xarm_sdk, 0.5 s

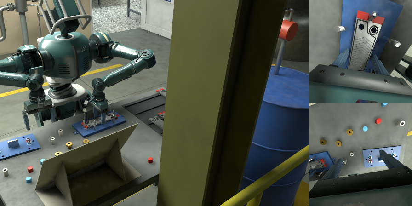R 359 -302 169, 1 0 -100, 0 -100 0, 110. L 298 41 36, 0 0 -100, -100 0 0, 67. Base. Camera 1640 -743 1041, -65 57 -50, 63 77 6
right.set_servo_cartesian([358.8, -301.9, 169.5, -179.8, -0.3, 0.0])
right.set_gripper_position(850)
left.set_servo_cartesian([297.9, 41.2, 35.9, 179.8, 0.1, -89.8])
left.set_gripper_position(522)
base.move(0.0, 0.0, 0.0)

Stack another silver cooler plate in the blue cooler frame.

right.set_servo_cartesian([358.9, -302.1, 169.3, -179.8, -0.3, 0.0])
left.set_servo_cartesian([297.4, 41.7, 67.1, 179.9, 0.2, -89.8])
base.move(-0.2, 0.0, 0.0)
